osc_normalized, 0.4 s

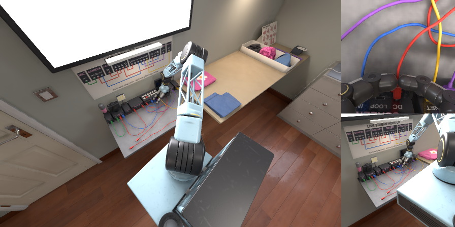R 667 -468 29, 5 5 -100, 12 99 6, 0, tips 0 -13 158, 30 124 157, 0 10 160, -30 125 157. Base. Camera -11 150 995, 41 -42 -81, -72 -69 0

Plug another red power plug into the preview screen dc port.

[0.023, -0.002, 0.005, 0.000, 0.000, 0.000, 1.00, 0.000, 0.000, 0.000, 0.000, 0.000, 0.000, 0.000, 0.000, 0.000, 0.000, 0.000, 0.000, 0.000, 0.000, 0.000]
